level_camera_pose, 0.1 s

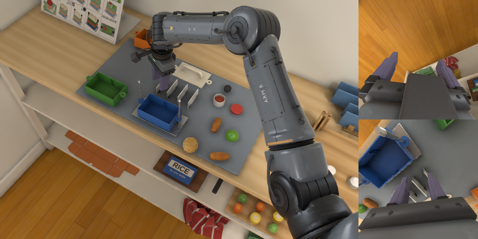R -47 852 753, -7 100 -4, -52 0 85, 44. L -18 1023 -24, 0 100 0, -32 0 95, 94. Base. Camera 1794, 2 82 57, 100 -2 0
R488713438493600496448500585044 L496756244500600500468500595094 B500500500

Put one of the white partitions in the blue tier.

R489715445498600498424500565026
